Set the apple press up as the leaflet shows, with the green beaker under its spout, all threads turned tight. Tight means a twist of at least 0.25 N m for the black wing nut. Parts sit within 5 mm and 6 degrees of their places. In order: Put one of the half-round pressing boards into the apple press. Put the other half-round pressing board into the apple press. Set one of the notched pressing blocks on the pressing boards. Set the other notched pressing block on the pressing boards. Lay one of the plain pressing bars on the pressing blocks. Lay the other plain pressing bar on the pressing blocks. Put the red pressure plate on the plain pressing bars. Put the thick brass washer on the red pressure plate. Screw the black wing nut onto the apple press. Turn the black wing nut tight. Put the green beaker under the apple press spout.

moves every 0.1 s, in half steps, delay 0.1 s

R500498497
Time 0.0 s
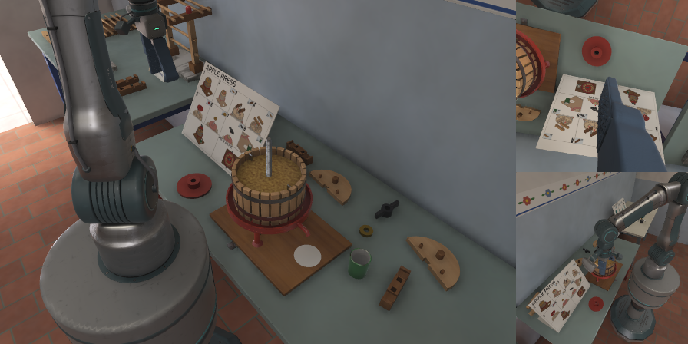C541 R425615481500600499443500582090e428518392

B501495500
B503482500
R502496494 B505466500
B507454500
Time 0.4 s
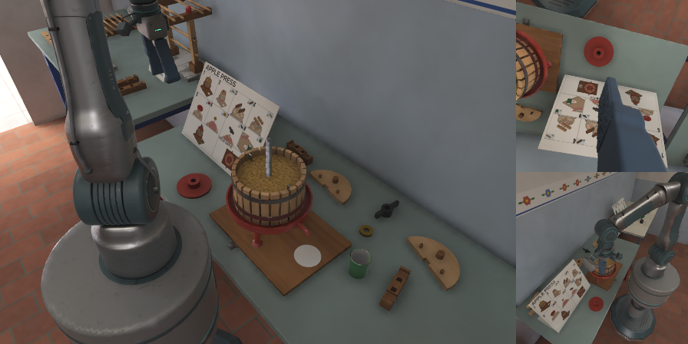C541 R427616478500600499443501582090e430518390

B508451500
B507458500
B504472500
hold
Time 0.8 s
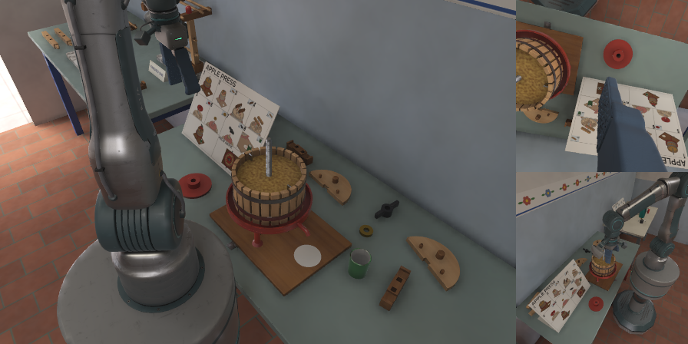C541 R441615464500600500443500582090e442518377

hold
hold
hold
hold
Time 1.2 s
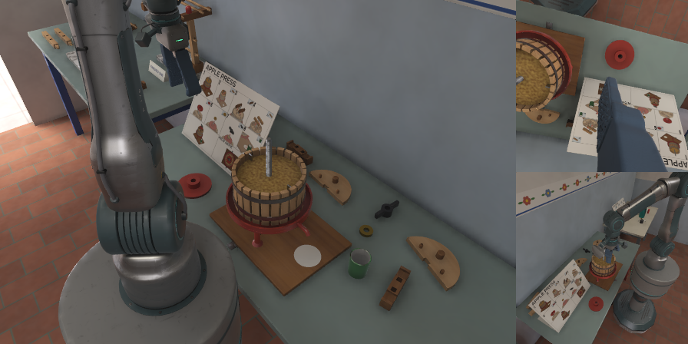C541 R441615464500600499443501582090e444518375

hold
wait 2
E506498
E527492
E557482
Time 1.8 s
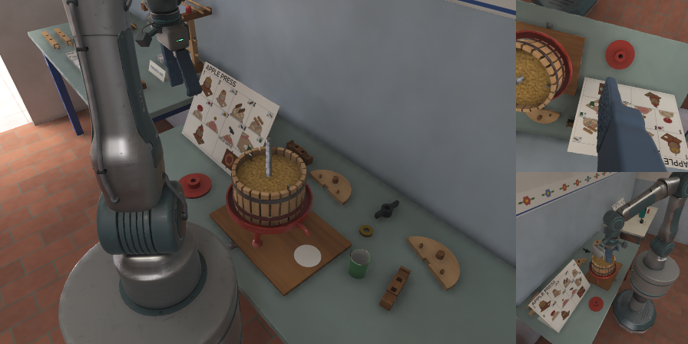C541 R441615464500600499443501582090e444518375

E585474
E595470
E581475
hold
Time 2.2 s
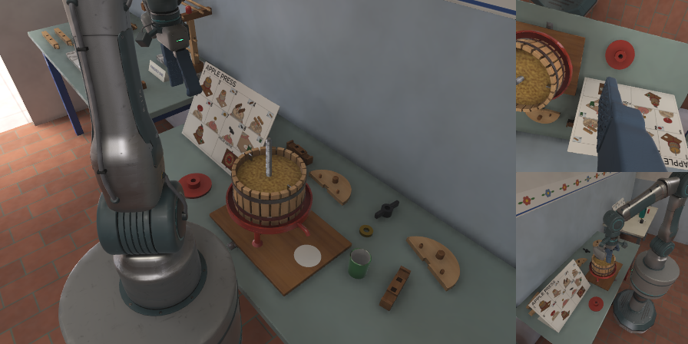C541 R441615464500600499443501582090e444518375

hold
hold
hold
hold
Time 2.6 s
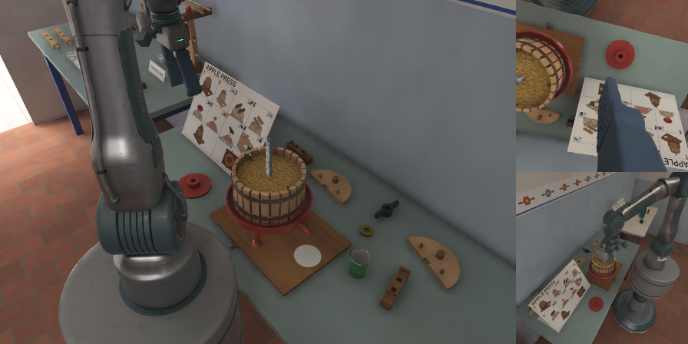C541 R441615464500600499443501582090e444518375

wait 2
R517506500
R538518505
R570534512
R591544517
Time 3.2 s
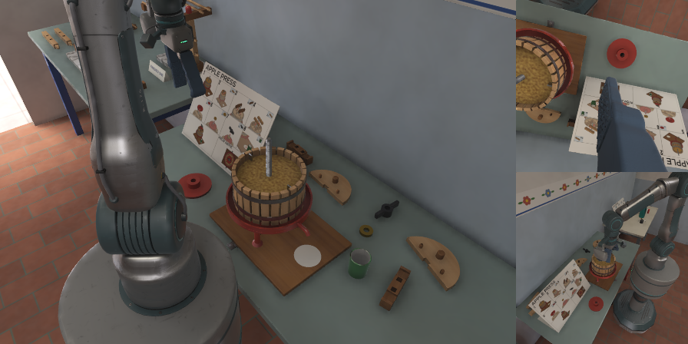C541 R446618465500600499443500582090e446519378

R604552519
R607554522501502498500
R607554522
R607554521
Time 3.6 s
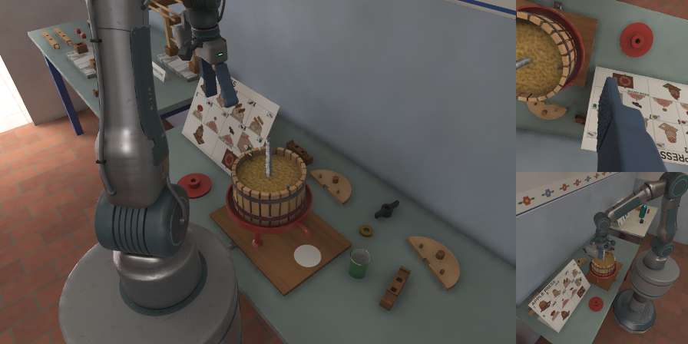C541 R467629469499600499444500583090e452522388

R608552519
R609552522501502498460
R608554519501502498460
R607554520502502497460
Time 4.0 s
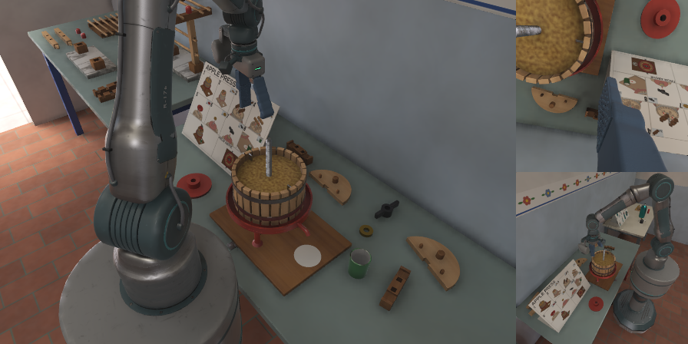C541 R486638473499600499444500583090e459526397

R607554520502500497460
R608552522502500497477
R608554522
R608554522501502498500
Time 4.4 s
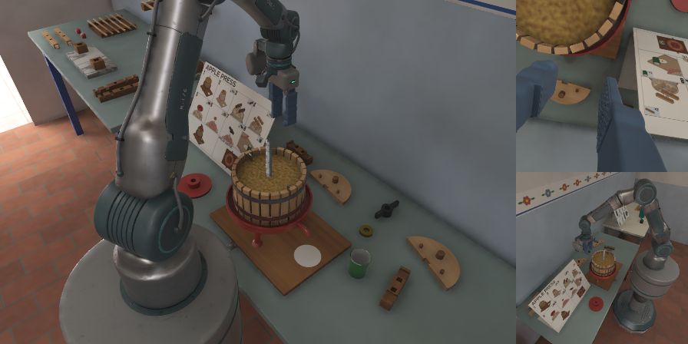C541 R507650478499600500445500583036e471534407

R608554522
R606554521
R604558521
R598566519
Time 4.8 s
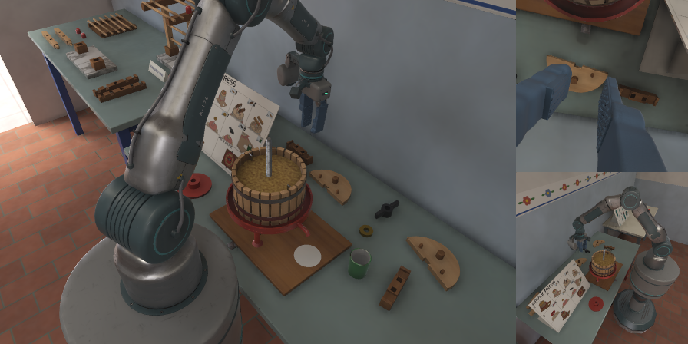C541 R532663483499600500445500584033e488550418

R589578518
R574584515502502497500
R553572511
R532550506
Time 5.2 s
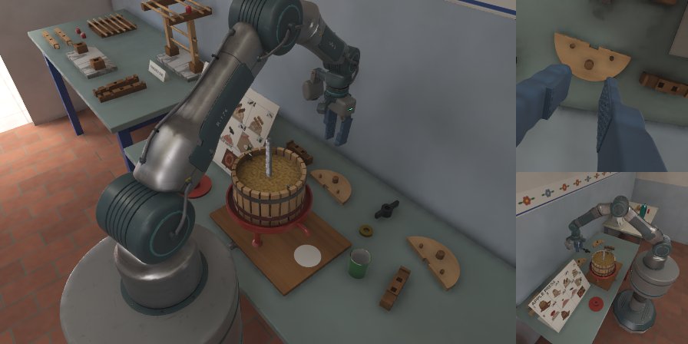C541 R547677486499600500446500584033e497562423

R515524503
hold
hold
R498498499500500500500
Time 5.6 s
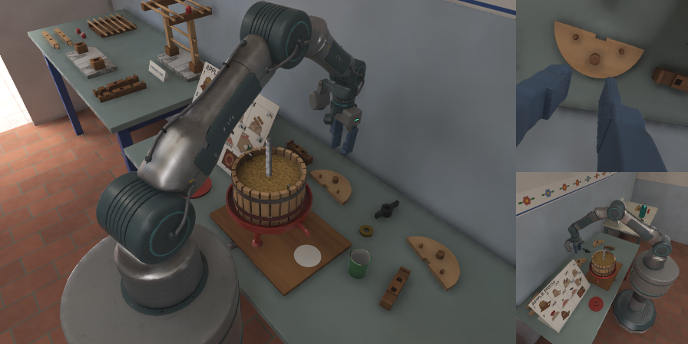C541 R552684488500600500446500584033e501568425

hold
R499498497
R499500497
R499512497e503520502
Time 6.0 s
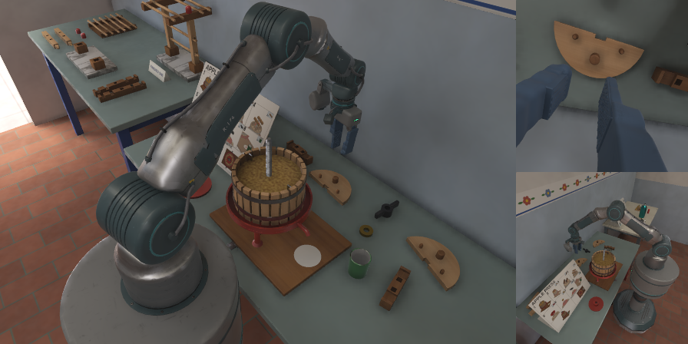C541 R552684488500600500446500584033e501568425

R499528497e503538502
R498546496e503552502
R499550497e505556503
R499546497e503552502
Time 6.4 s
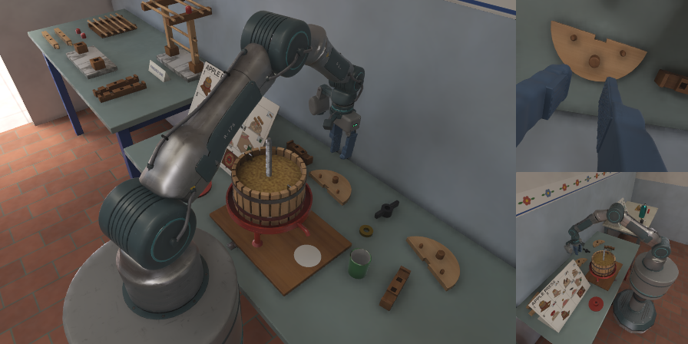C541 R552690488500600500446500584033e501574425

R501540498e503550502
R499538497e502548501
R499538497e502550501
R499538497e502550501
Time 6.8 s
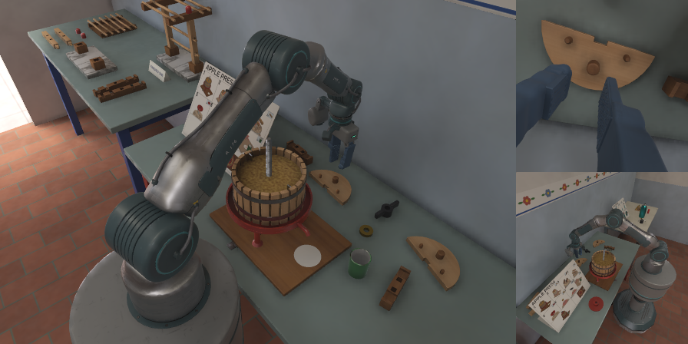C541 R552700488500600500446500584033e501583426

R498532499e500546500
R498516499e500532500
hold
hold
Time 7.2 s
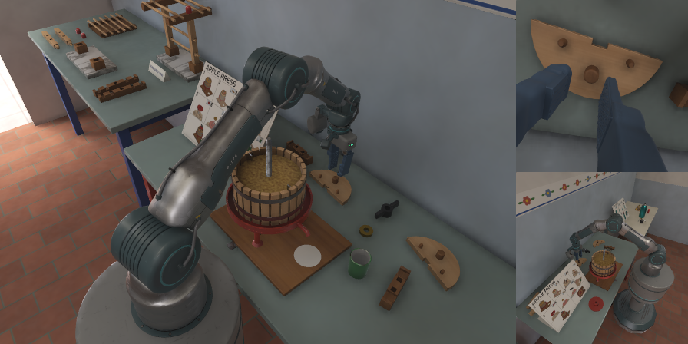C541 R551707488500600500446500584033e501591425

hold
hold
hold
R501518498
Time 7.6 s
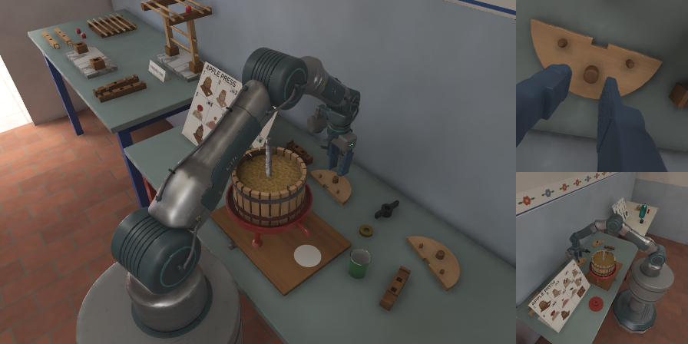C541 R552706488500600500446500584033e501590425

R504536498
R504554498
R503552499
R501540496
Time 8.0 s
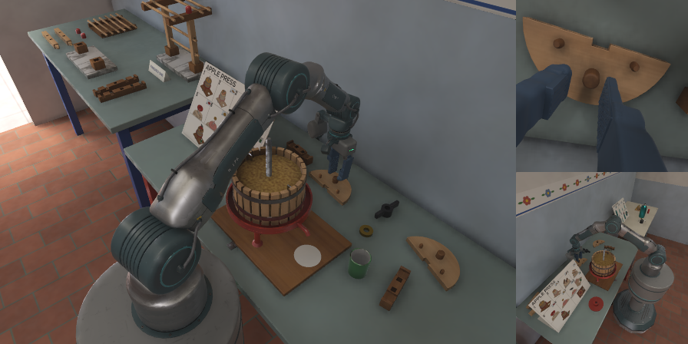C541 R552713488500600500446500584033e502595427

R502522494501500498467
R503506492
R501500496
hold
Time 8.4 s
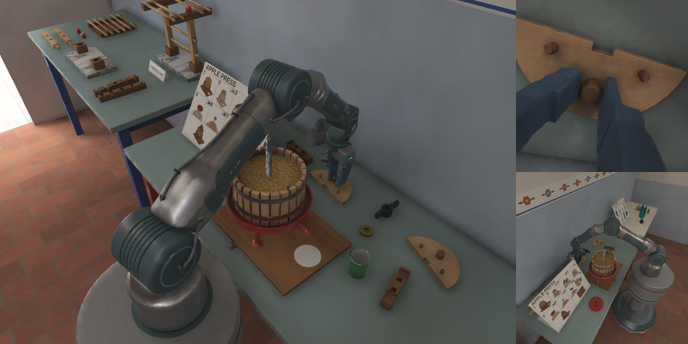C541 R553719487500600500446500584019e503598428

R499496497
R499480497
R496454495
R484416487500500500500
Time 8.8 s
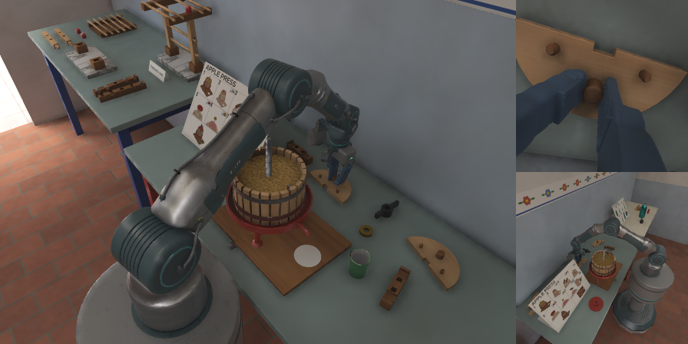C541 R553718487500600500446500584018e503597427

R470392476499498502500
R459380468
R452382464499496502500
R449384461
